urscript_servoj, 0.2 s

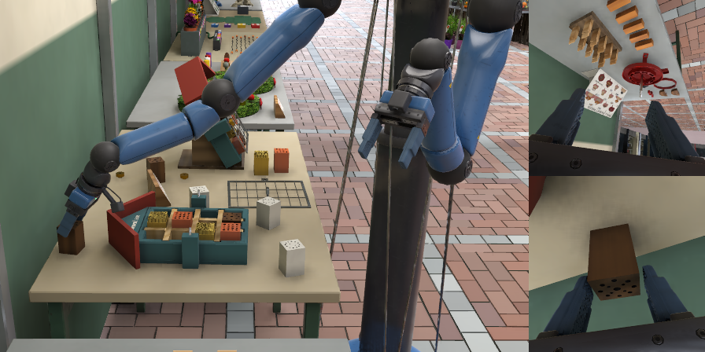R joints 37 42 33 -22 -52 46, 566 -662 72, 14 -48 -87, 95 30 -1, 60. L joints -10 18 135 0 -109 0, 555 132 406, 69 -12 -71, 17 99 0, 72. Torso joints 805. Base. Camera 1655 456 797, -83 -43 -36, -47 88 2
servoj([0.6426, 0.7354, 0.5696, -0.3846, -0.9098, 0.7994]) # right
rq_move(92) # right
servoj([-0.1752, 0.3213, 2.3573, -0.0031, -1.8965, 0.0025]) # left
rq_move(59) # left
set_torso([0.805])
set_base([0.000, 0.000, 0.0000])

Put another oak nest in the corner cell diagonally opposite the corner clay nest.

servoj([0.6441, 0.7430, 0.5513, -0.3873, -0.8995, 0.8032]) # right
rq_move(201) # right
servoj([-0.1758, 0.3219, 2.3561, -0.0037, -1.8962, 0.0026]) # left
set_base([0.000, 0.000, 0.0002])
